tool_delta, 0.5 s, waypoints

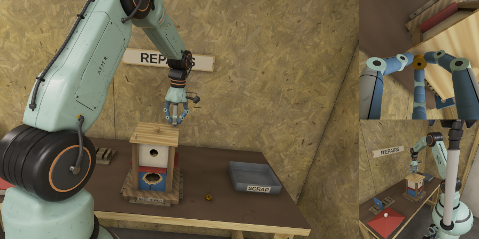R 10 334 810, 1 100 0, -90 0 -44, 20, tips 0 -18 146, 16 8 146, -15 9 146. Base. Camera 610, 3 37 93, 100 -9 0

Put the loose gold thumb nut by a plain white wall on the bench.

R537443482500500538485t500513494i483492491m515490492 B500500500
